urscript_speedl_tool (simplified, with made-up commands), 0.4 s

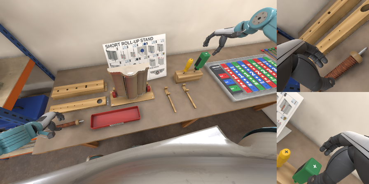R 419 358 537, -10 100 2, -24 -4 97, 66, tips 15 6 124, 24 87 125, 6 87 125. L -432 568 162, 0 100 1, 26 1 -97, 38, tips 15 -20 124, 23 -73 125, 6 -73 125. Base. Camera 623, 0 84 55, 100 0 0

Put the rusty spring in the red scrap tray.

right: speedl(in_tool([0.000, 0.000, 0.000, 0.00, 0.00, 0.00]), a=5)
right: rq_move(79)
right: set_thumb([0.000, 0.000, 0.000])
right: set_index([0.000, 0.000, 0.000])
right: set_middle([0.000, 0.000, 0.000])
left: speedl(in_tool([-0.003, -0.001, 0.072, 0.00, 0.00, -0.02]), a=5)
left: rq_move(154)
left: set_thumb([0.000, 0.000, 0.000])
left: set_index([0.000, 0.000, 0.000])
left: set_middle([0.000, 0.000, 0.000])
set_base([0.000, 0.000, 0.000])
